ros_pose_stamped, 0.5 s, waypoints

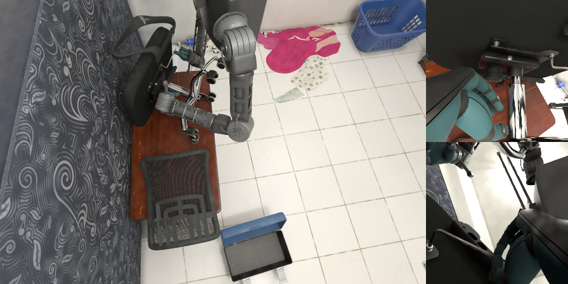R 223 -154 729, 78 -31 55, -22 68 70, 0, tips 17 38 106, 19 51 109, 7 45 63, -10 43 56. L 287 92 697, -69 -38 -62, -73 42 55, 22, tips 15 -29 124, 21 -66 126, 4 -66 125, -12 -66 122. Base. Camera 322 795 1839, -12 -32 -94, -95 32 1
right_pose: {position: {x: 0.2226, y: -0.1542, z: 0.7286}, orientation: {x: 0.301, y: 0.370, z: 0.266, w: 0.838}}
right_gripper: {position: 0.0000}
right_thumb: {thumb_x: 0.0172, thumb_y: 0.0382, thumb_z: 0.1064}
right_index: {index_x: 0.0193, index_y: 0.0514, index_z: 0.1086}
right_middle: {middle_x: 0.0066, middle_y: 0.0452, middle_z: 0.0629}
right_ring: {ring_x: -0.0099, ring_y: 0.0433, ring_z: 0.0556}
left_pose: {position: {x: 0.2871, y: 0.0921, z: 0.6967}, orientation: {x: 0.536, y: -0.724, z: -0.058, w: 0.431}}
left_gripper: {position: 0.0223}
left_thumb: {thumb_x: 0.0152, thumb_y: -0.0285, thumb_z: 0.1243}
left_index: {index_x: 0.0210, index_y: -0.0656, index_z: 0.1257}
left_middle: {middle_x: 0.0041, middle_y: -0.0660, middle_z: 0.1252}
left_ring: {ring_x: -0.0124, ring_y: -0.0662, ring_z: 0.1217}
base: {forward: 0.0000, left: 0.0000, turn_left: 0.000}

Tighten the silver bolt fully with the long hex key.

right_pose: {position: {x: 0.2225, y: -0.1556, z: 0.7243}, orientation: {x: 0.313, y: 0.357, z: 0.271, w: 0.838}}
right_thumb: {thumb_x: 0.0202, thumb_y: 0.0564, thumb_z: 0.0924}
right_index: {index_x: 0.0221, index_y: 0.0364, index_z: 0.0987}
right_middle: {middle_x: 0.0066, middle_y: 0.0452, middle_z: 0.0638}
left_pose: {position: {x: 0.2879, y: 0.0934, z: 0.6967}, orientation: {x: 0.536, y: -0.724, z: -0.058, w: 0.431}}
left_thumb: {thumb_x: 0.0152, thumb_y: -0.0282, thumb_z: 0.1244}
left_index: {index_x: 0.0209, index_y: -0.0656, index_z: 0.1258}
left_middle: {middle_x: 0.0041, middle_y: -0.0657, middle_z: 0.1244}
left_ring: {ring_x: -0.0125, ring_y: -0.0656, ring_z: 0.1217}
